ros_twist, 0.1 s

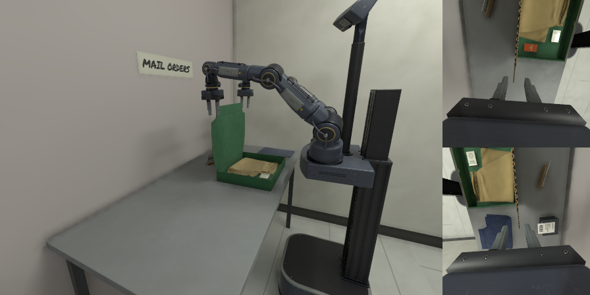R 616 -245 410, -1 9 -100, 100 0 -1, 35. L 617 239 409, 0 -8 -100, -100 0 0, 35. Base. Camera 88 1211 520, 43 -86 -27, -90 -44 -2

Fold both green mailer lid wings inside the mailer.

right_twist: {linear: {x: -0.004, y: 0.000, z: 0.002}, angular: {x: 0.00, y: 0.00, z: 0.00}}
right_gripper: {position: 0.035}
left_twist: {linear: {x: -0.006, y: -0.001, z: 0.002}, angular: {x: -0.06, y: 0.04, z: -0.01}}
left_gripper: {position: 0.035}
cmd_vel: {linear: {x: 0.000, y: 0.000}, angular: {z: 0.00}}
